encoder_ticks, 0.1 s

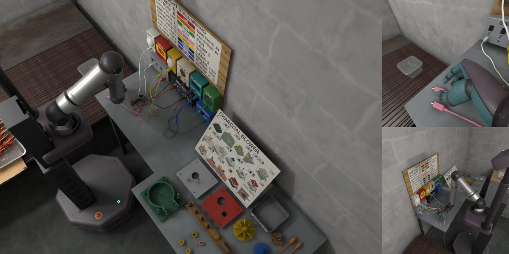R joints 11 57 15 124 -61 -40 44, 394 196 42, -26 55 -79, 90 43 0, 9, tips 15 30 124, 15 64 125, 6 44 75, -10 40 66, -22 39 59. Torso joints 754. Base. Camera 27 -1000 1634, 32 39 -87, 79 -61 1
2171,2700,2219,3460,1350,1596,2546,9,15,30,124,15,64,125,6,44,75,-10,40,66,-22,39,59,754,0,0,2048

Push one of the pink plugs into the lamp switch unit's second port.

2163,2702,2222,3457,1361,1597,2541,10,14,29,124,15,64,125,6,43,75,-10,40,66,-21,39,60,754,0,0,2048
